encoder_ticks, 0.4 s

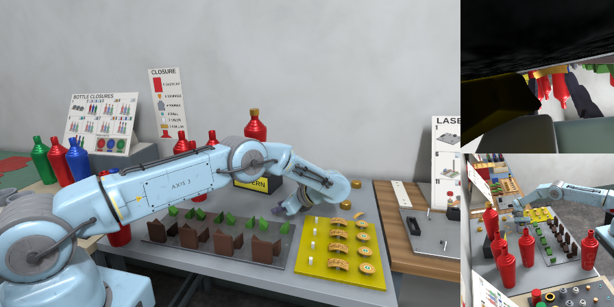R joints 41 80 -6 45 18 112 10, 614 -317 16, 24 81 -54, -96 29 1, 40. Torso joints 496. Base. Camera -195 -453 500, 88 33 -34, 32 -94 -8
2513,2956,1981,2564,2250,3322,2157,40,496,0,0,2048

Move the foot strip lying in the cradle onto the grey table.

2511,2938,1981,2574,2246,3328,2160,53,496,0,0,2048
